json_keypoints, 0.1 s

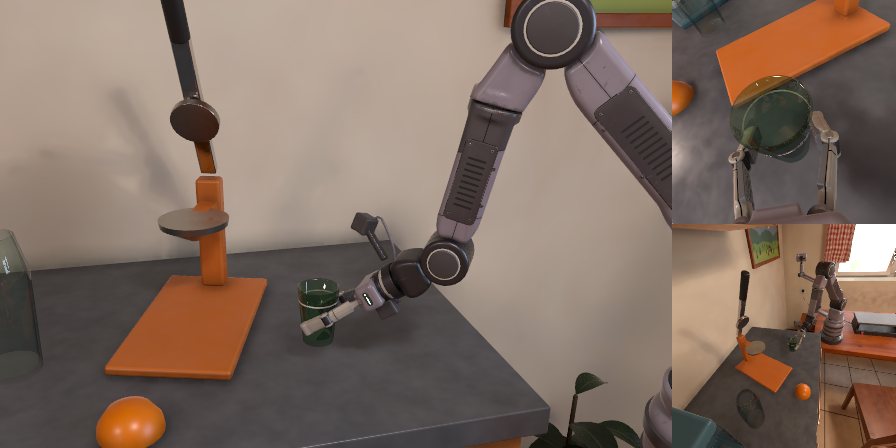R 485 101 70, 81 16 -56, 19 -98 -1, 48. Camera 78 765 478, 47 -82 -33, -86 -50 1
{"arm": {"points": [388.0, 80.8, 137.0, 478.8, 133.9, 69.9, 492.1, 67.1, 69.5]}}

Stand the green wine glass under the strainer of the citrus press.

{"arm": {"points": [432.5, 77.3, 137.0, 525.2, 124.9, 70.0, 535.6, 64.0, 69.6]}}
